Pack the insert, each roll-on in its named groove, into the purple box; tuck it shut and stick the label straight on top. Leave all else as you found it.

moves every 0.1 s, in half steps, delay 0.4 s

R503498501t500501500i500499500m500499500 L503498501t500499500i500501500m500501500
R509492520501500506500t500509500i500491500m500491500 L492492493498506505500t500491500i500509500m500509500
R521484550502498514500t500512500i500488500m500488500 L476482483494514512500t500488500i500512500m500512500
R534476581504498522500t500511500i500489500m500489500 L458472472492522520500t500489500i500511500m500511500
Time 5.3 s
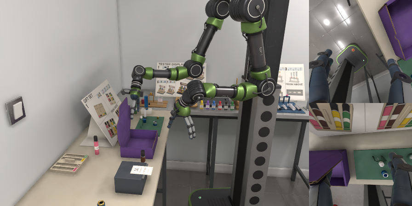C520 R471635598491599493510508599126t500425646i512574647m488574647e561580642 L533635537495600500429496570126t500575645i512426647m488426647e631583549

R542470606504498527500t500510499i500490499m500490499 L447464463490528525500t500489500i500511500m500511500
R541464618506498531500t500511500i500489500m500489500 L441462460489532528500t500489500i500511500m500511500
R535462625506498531500t500511500i500489500m500489500 L439460456488532530500t500489500i500511500m500511500
R529462626507500532500t500512500i500488500m500488500 L438460454488534530500t500489500i500511500m500511500
R523464627507500532500t500511500i500489500m500489500 L439460452488534530500t500489500i500511500m500511500
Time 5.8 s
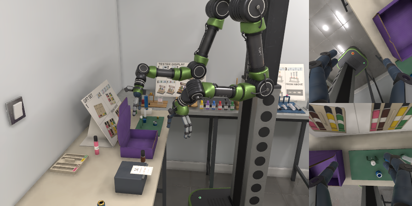C520 R475632608481598494508507599104t500439646i512560647m488560647e571584646 L527632533486599497437493577105t500562646i512440647m488440647e627584550

R518464626508502530500t500511500i500489500m500489500 L439460452488534530500t500489500i500511500m500511500
R515464628508502530500t500504500i500497500m500497500 L441460451489532532500t500497500i500503500m500503500
R510464628508502530500t500517498i500487499m500487499 L441460451489532532500t500484498i500512499m500512499
R508464629506502531500t500503500i500498500m500498500 L443460450489532532500t500498500i500502500m500502500
R504462629506502531500t500516497i500487498m500487498 L443460450488534530500t500484497i500513498m500513498
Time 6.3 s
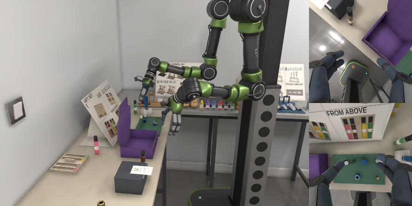C520 R480624634460592498506505600070t500456646i512543647m488543647e588588651 L513624524465593495459489591071t500545646i512456647m488456647e617586548

R499464629506502531500t500495500i500502500m500502500 L443460450488534530500t500503500i500499500m500499500
R498464630508504530500 L443460450490532531500
R495464629508504530500t500492501 L443460450490532531500
R495464629506504531500 L445460449490532531500
R494464627506504531500 L445460449490532529500
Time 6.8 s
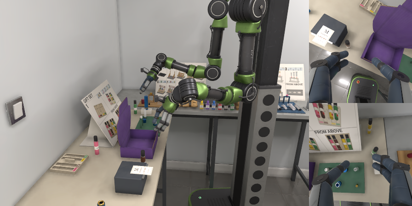C520 R480617660441581501506503600046t500469644i512532646m488532646e595588652 L501615514444583499484491598048t500532644i512467646m488467646e606588543

R495468615506504526500 L451464453491530527500
R496472597504502522500 L457470461492526524500
R498480570503502516500 L471478472493518519500
R499488540
hold
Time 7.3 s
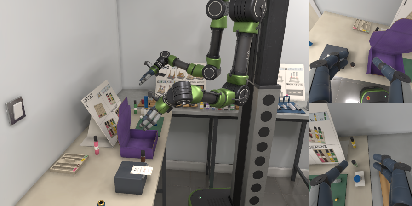C520 R478610686426567505508501600059t500461645i512537646m488537646e592588654 L488607504429570508508496600059t500539645i512462646m488462646e593587534

hold
hold
hold
hold
hold
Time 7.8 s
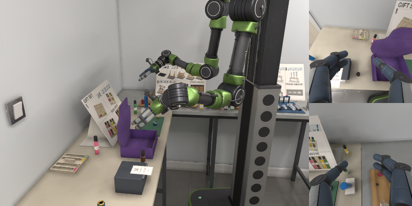C520 R477607695421561507509500600059t500461645i512538646m488538646e590587656 L484605500424564512516500599059t500539645i512462646m488462646e589586530

hold
L503498501
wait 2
B501501499
B506505494
L502498499 B516513485
B526522475
B536529466
B543535460
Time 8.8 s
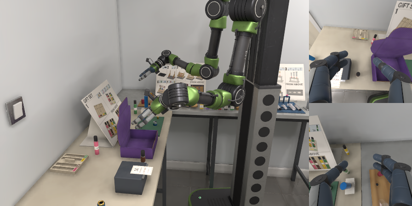C520 R478607695421561507509500600059t500461645i512538646m488538646e589587656 L484604500424564512516500599059t500539645i512462646m488462646e588586529

B547538456
B548538455
B547537456
B543534459
B536529465
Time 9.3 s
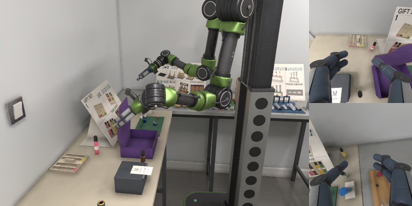C520 R473607696423561516521500598059t500461645i512538646m488538646e578587643 L457604502426564521528500596059t500539645i512462646m488462646e560586517

L508496503500500500500 B528523473
B518515482
B508507492
hold
hold
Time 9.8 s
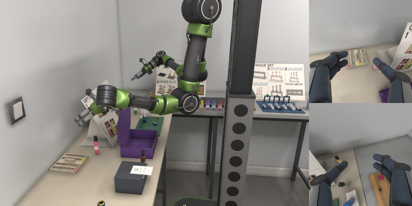C520 R466607698426562528535500594059t500461645i512538646m488538646e564588631 L420605509430564532542500591059t500539645i512462646m488462646e528586509

hold
hold
hold
hold
hold
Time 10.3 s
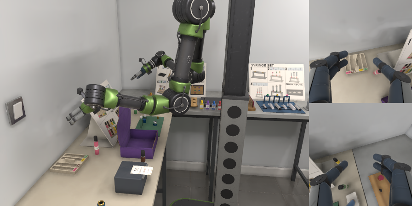C520 R467607699427561529538500593059t500461645i512538646m488538646e562588630 L417604511431564534544500590059t500539645i512462646m488462646e525586509

hold
hold
hold
hold
hold
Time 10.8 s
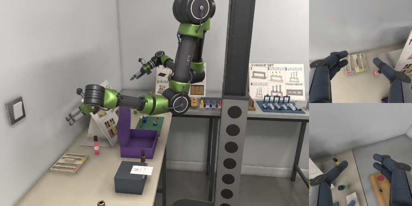C520 R465607699427562529537500593059t500461645i512538646m488538646e562587630 L416605510431564534544500590059t500539645i512462646m488462646e525586509

L490524503497496490500t500497500i500503500m500503500
L482548504492492479500t500488500i500512500m500512500
L472570507489488468500
L469584508486486462500t500496500i500503500m500503500
L464590508485484460500t500491498i500507499m500507499
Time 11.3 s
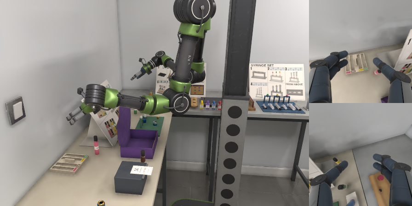C520 R466607699427561529537500593059t500461645i512538646m488538646e562587630 L416605510431565533544500590059t500539645i512462646m488462646e524586509

L464594508485482459500t500497500i500503500m500503500
L464596508485482459500t500490497i500508498m500508498
L466596507486484458500t500480493i500517495m500517495
L469596508487484460500t500497500i500503500m500503500
L469594506486484462500t500507503i500496502m500496502
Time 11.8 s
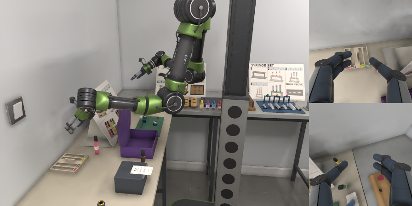C520 R466607699427561529537500593059t500461645i512538646m488538646e562587630 L410621512446581522535498594036t500526645i512473646m488473646e515584508

L477584507488486466500
L482570504489488472500
L490544503493492481500
hold
hold
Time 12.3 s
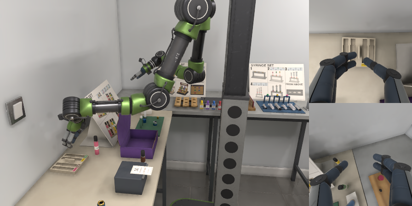C520 R466607699427561529537500593059t500461645i512538646m488538646e562587630 L403641513470595509524498597024t500521644i512479646m488479646e499578507

hold
hold
hold
L502512499t500495500i500505500m500505500
L504524498
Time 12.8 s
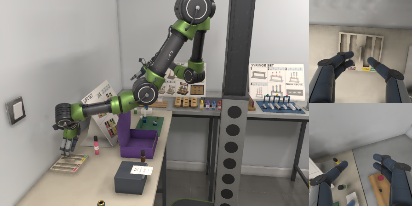C520 R466607699427561529537500593059t500461645i512538646m488538646e562588630 L401649513480598504519500598032t500525645i512476647m488476647e493574507

L505534497i500505500m500505500
L505536497t500495500i500505500m500505500
L505536497t500495500i500505500m500505500
L504530498t500497499i500503499m500503499
L504520498t500487495i500511496m500511496
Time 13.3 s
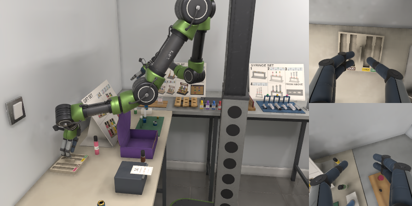C520 R466607699427561529537500593059t500461645i512538646m488538646e562588630 L402651513480598504519500598024t500521645i512480647m488480647e492574507

Lt500496499i500504499m500504499
Lt500490496i500508497m500508497
Lt500492497i500506498m500507498
Lt500497499i500502500m500502500
Lt500499500
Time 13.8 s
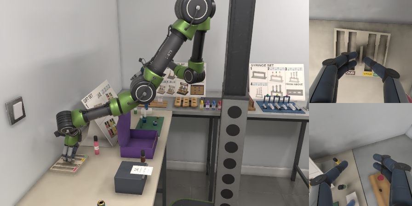C520 R466607699427561529537500593059t500461645i512538646m488538646e562587630 L402658513480598504519500598006t500512643i512488645m488488645e490573507

Lt500496499i500503499m500504499
L503500501t500494498i500506498m500506498
L503498501t500493497m500507498
L503492501t500493497i500506498
L515482484500496500500
L537466458500490500500i500506498
L561460429500484500500t500492497
L580462408500480500500
L589474400500478500500
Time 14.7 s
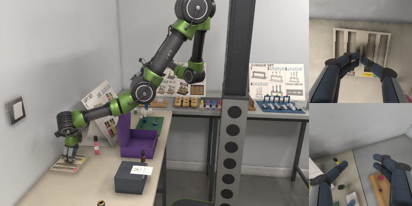C520 R465607699427562529537500593059t500461645i512538646m488538646e562588630 L402657512480598504519500598002t500509643i512491645m488491645e491573507

L592488396500478500500i500507498m500508497
L590502397500478500500
L589516400500480500500
L578528412500482500500
L559538434499486498500
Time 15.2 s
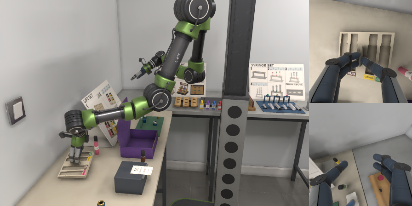C520 R466607699427561529537500593059t500461645i512538646m488538646e562588630 L417651495479598502506500600000t500508643i512492645m488490646e508582504

L538536460
L519524480
L509512491498498501500t500493497
L505510497i500503499
hold
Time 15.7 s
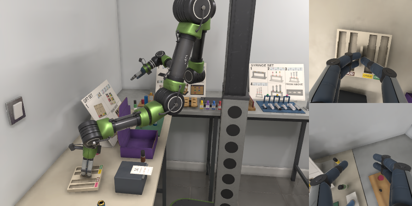C520 R466607699427561529537500593059t500461645i512538646m488538646e562587630 L431656479479598500494499600000t500507643i512494644m488491645e518584503

hold
R491508486504488500500t500504500i500496500m500496500 Lt500497499i500502499m500505498
R482520476509476500500i500497500m500497500 L504506498t500499500i500501500m500502500
R471532467513464500500t500516497i500488498m500488498 L504494498t500501500i500499500m500499500
R464538462517458499500t500504500i500497500m500497500 L502478499t500502500i500497500m500498500
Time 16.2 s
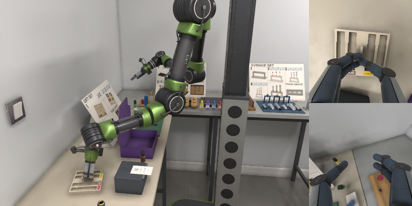C520 R466607699427561529537500593059t500461645i512538646m488538646e562587630 L432656478479598499493500600000t500505641i512495644m488492645e518584503

R461538461518454500500t500515497i500488498m500488498 L500448500t500504500i500496500m500496500
R463540460518454500500t500494502i500503501m500503501 L504418498t500508501i500490501m500492500
R464540462518454500500t500494501 L519406489497496512500t500519503i500481502m500483501
R461542461517454499500 L538408477496492524500t500523503i500477502m500479501
R461542461517454499500 L554414465495488536500t500519503
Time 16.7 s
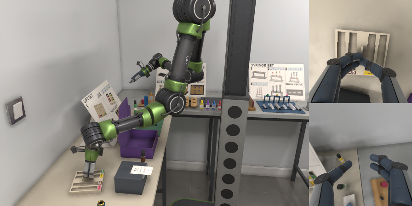C520 R459613693422560517515491598040t500472644i512529646m488529646e559587633 L432654477479598499493500600000t500507641i512493644m488491645e519585503

R460540462517452499500 L562418457493488541500t500511502i500489501
R458540463518452500500 L568422452493488541500t500505501
R456542463519454498500 L571424448491488542500m500498500
R456544463517454499500 L573428445491486542500
R457542465517456499500 L577430443492486544500t500501500
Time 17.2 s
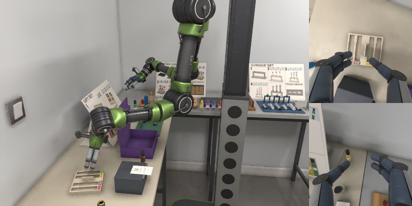C520 R451622685419559499483479596049t500466645i512532647m488532647e552585639 L439636472464593495488501599045t500531645i512470646m488469646e531587508

R461536470515460499500 L579432442494486543500
R468530475513468500500 L577434443493488541500
R480518485509478500500 L567442450492490535500
R491508491 L554454459493490528500
R498502496 L536472474495494518500
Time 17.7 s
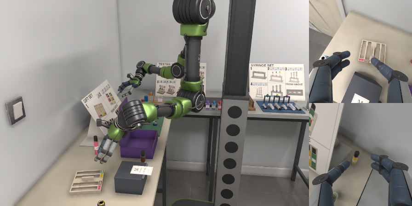C520 R442631677423560480454468583049t500466645i512532647m488532647e541581646 L453621461439578486478501598049t500534645i512468647m488467646e543588519

hold
hold
hold
hold
hold
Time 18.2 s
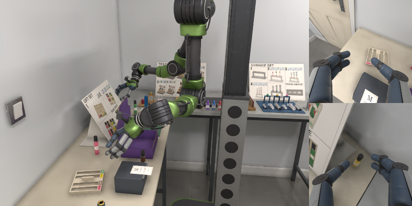C520 R439633675425561475446465577049t500466645i512533647m488533647e537579648 L462612454427565479473500596049t500534645i512468647m488467646e545587525

hold
hold
R504496500
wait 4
R488514493t500508500i500492500m500492500
R473526486t500512500i500488500m500488500
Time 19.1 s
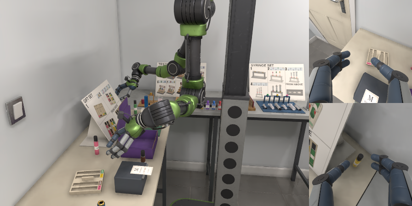C520 R440633675425561475446465577049t500466645i512533647m488533647e537579648 L462612454426564479473500596049t500534645i512468647m488467646e545587525

R463536482t500512500i500488500m500488500
R462536481t500512500i500488500m500488500
R465534483t500501500i500499500m500499500
R471526485t500504499i500496499m500496499
R480516492t500505500i500495500m500495500
Rt500504500i500495500m500495500
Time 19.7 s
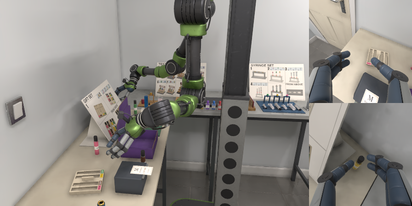C520 R434638673425561475446465577024t500479645i512520647m488520647e533578649 L462612454426564479473500596049t500534645i512468647m488467646e545587525

R499502498t500504500i500496500m500496500
Rt500501500i500499500m500499500
Rt500504499i500497499m500497499
Rt500507497i500495498m500494498
hold
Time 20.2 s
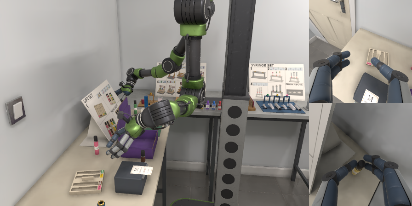C520 R430642672425561475446465577013t500484645i512514646m488515647e529575650 L462612454426564479473500596049t500534645i512468647m488467646e545587525

Rt500507497i500495498m500492497
Rt500506498i500497499m500491497
hold
R502498499t500503499i500500501m500493498
hold
R502494499 L493498512502506499500
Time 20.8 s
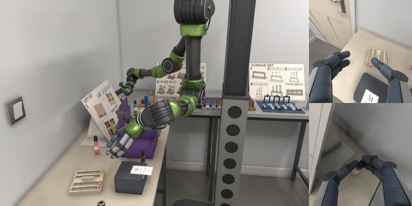C520 R430642671425561475446465577009t500487644i512510645m488515647e529575650 L462612454426564479473500596049t500534645i512468647m488467646e545587525

R502486499i500499500 L476498538502518499500
R502470499 L457498567502528499500
R502452499 L444498591502538499500
R511436504497506499500 L439498604502540499500
R528424509492514497500 L440498611503542501500
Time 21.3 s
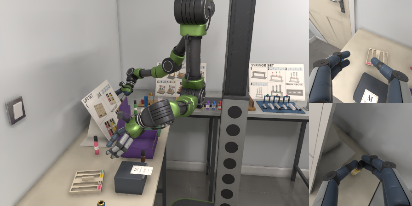C520 R430641671425561475446465577009t500486644i512511646m488515647e530576650 L461612456426565482476500597049t500534645i512468647m488467646e545587525

R546414513488522497500 L442498614503540501500
R561404511485528496500t500504499i500499499 L444498615501540502500
R570396502482532495500t500505498m500492497 L445498617501538502500
R574392491480534494500t500506498i500498499 L446500619501538502500
R573394476480532494500 L446500619501536502500
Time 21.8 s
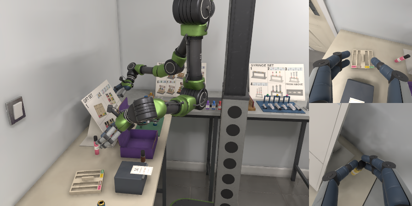C520 R433629673424562478451468581009t500486644i512511646m488515647e535579647 L449612477424565502502499600049t500534645i512468647m488467646e546587522

R569396463478532495500m500492497 L448502618501536502500
R564400447478528495500 L452500607499532503500
R559402434478526495500 L460500592499528503500
R554408423480522496500 L472500567501520502500
R549414417480520496500 L485498538501512502500
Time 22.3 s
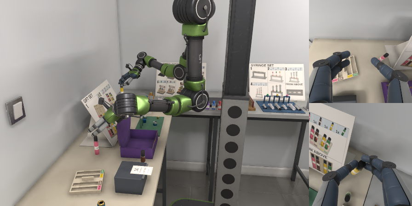C520 R447608671423563488470481594009t500486644i512510645m488515647e549585638 L437612501427565522528499596049t500534645i512468647m488467646e545588518

R541424418483516497500
R534436428486514498500
R525454446490510498500
R514474469
hold
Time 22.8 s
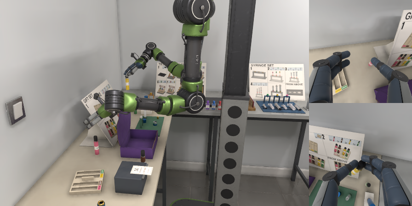C520 R458590656424564492486495599009t500486644i512510645m488515647e560587629 L431612515430564531540500591049t500534645i512468647m488467646e541588516

R503496496498500501500
hold
hold
hold
hold
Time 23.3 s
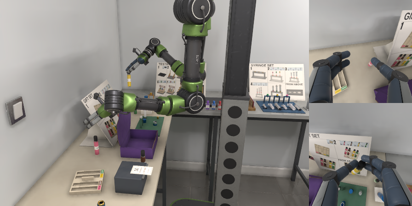C520 R460584649424565493490500600009t500486644i512510645m488515647e563588626 L431612515430564531541500591049t500534645i512468647m488467646e541588516

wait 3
B500503501
L504498498 B500510504
B499521509
B498533514
B498543518
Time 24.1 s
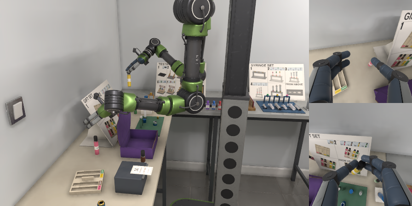C520 R460584649424564492490500600009t500486644i512510645m488515647e563588625 L431612515430564531541500591049t500534645i512468647m488467646e541588515

B498550522
B497556524
B497560526
B497561526
B497560526
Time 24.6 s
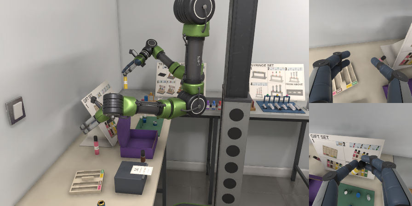C520 R454584629424564489485500599009t500486644i512510645m488515647e556588606 L431612493429564528536500593049t500534645i512468647m488467646e540588495

B497557525
B497553524
B497547521
L503498505 B498538516
B499528512
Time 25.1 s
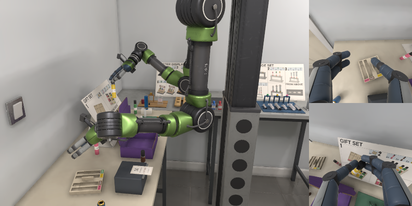C520 R442584584426564482476500597009t500486644i512510645m488515647e546588572 L433612446426564521527500596049t500534645i512468647m488467646e542588461

Rm500491496 B500517508
hold
hold
hold
hold
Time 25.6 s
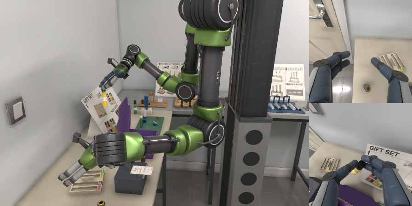C520 R438584554427564477470500595009t500486644i512510645m488515647e542588552 L437612416425564516521499598049t500534645i512468647m488467646e545588441

hold
hold
hold
hold
hold
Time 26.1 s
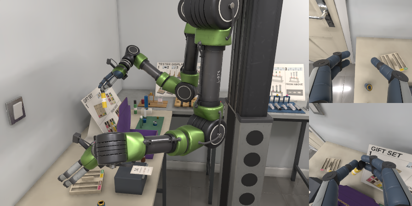C520 R437584555427564476469500595009t500486644i512510645m488514646e542588552 L437612417425564516521500598049t500534645i512468647m488467646e545588441

R502502499
R497518475504498494500
R490536443507498486500
R484552415512496479500
R480562399515496475500
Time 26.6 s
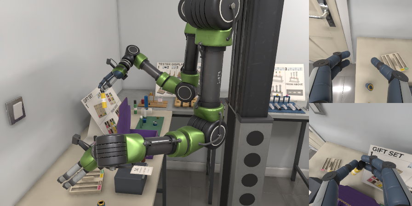C520 R437584554427564477469500595009t500486644i512510645m488514646e543588552 L437612416425564516521500598049t500534645i512468647m488467646e545588440

R480570392516496473500
R480572392514496473500
R480572392514494473500
R480572392514494473500
R479574390516494473500
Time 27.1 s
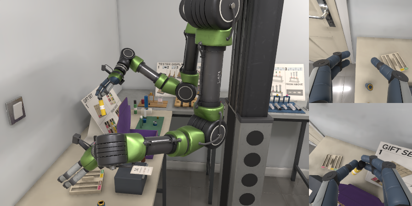C520 R434593540436574480468497595009t500486645i512510645m488514646e540588551 L437612416425564516521500598049t500534645i512468647m488467646e545588440

R479574390515494471500
R480576392515494471500
R480576394515494471500
R481580396515494471500
R479580397517496470500
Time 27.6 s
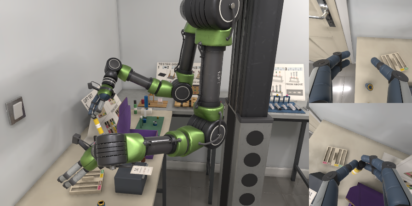C520 R430609518452587487463494593009t500486645i512510645m488514646e530586548 L437612416425564516521500598049t500534645i512468647m488467646e545588440

R481582400517496470500
R481582405517494470500
R484574419514494473500
R487560435511496477500
R494538461
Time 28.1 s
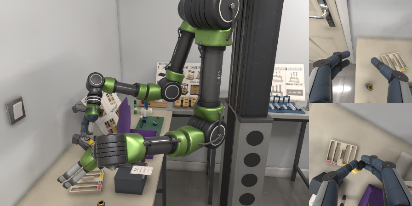C520 R425626497472596496459492591009t500486645i512510645m488514646e514581539 L437612416425564516521500598049t500534645i512468647m488467646e545588441

R500518482503498492500
hold
hold
hold
hold
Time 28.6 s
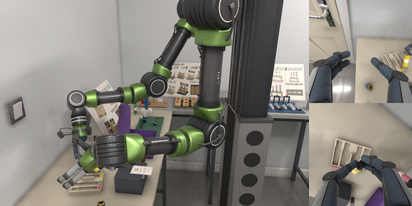C520 R422639483489599504455491589009t500486645i512510645m488514646e500573530 L437612416425564516521500598049t500534645i512468647m488467646e545588441

R498518501
R494536501501498502500
R485550501500496509500
R477552502498498514500t500505499m500492498
R472552502499498521500
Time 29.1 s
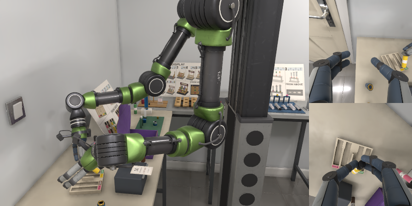C520 R423640482490599504454491588009t500486645i512510645m488514646e499572530 L437612416425564516521500598049t500534645i512468647m488467646e545588441

R474550501497500521500
R486546502500500518500
R499540503499500512500i500499500m500491497
R508534503
R512528503
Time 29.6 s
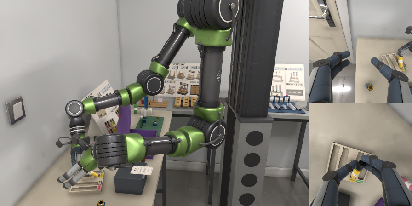C520 R418650482482598504454488588008t500486645i512509645m488515647e497571529 L437612416425564516521500598049t500534645i512468647m488467646e545588441

R510518502m500492497
Rt500504499
R504502503i500501500m500493497
R504502503t500503499
hold
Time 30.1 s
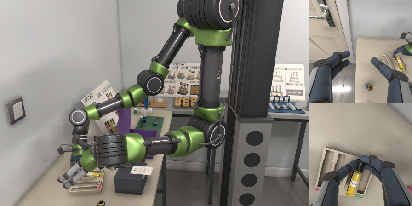C520 R418658482476597503454485588008t500486645i512508645m488515647e498571529 L437612416425564516521500598049t500534645i512468647m488467646e545588441

Rm500492497
Rt500501500m500496499
R504500503t500500501m500499500
R504492503t500498500i500501500m500501500
R504482503t500497500i500503500m500502500
R504462503t500497500
R503436501m500502500
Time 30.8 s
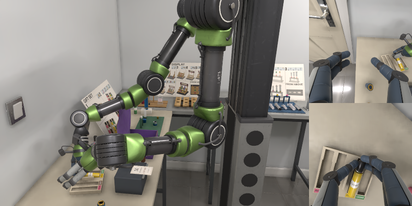C520 R418658482475597503454486588008t500487645i512509645m488516647e498571529 L437612416425564516521500598049t500534645i512468647m488467646e545588441

R503434501i500503501m500500499
R501452502t500499500i500504501m500499500
Rt500498500i500504501m500499500
Ri500503501
Ri500502501
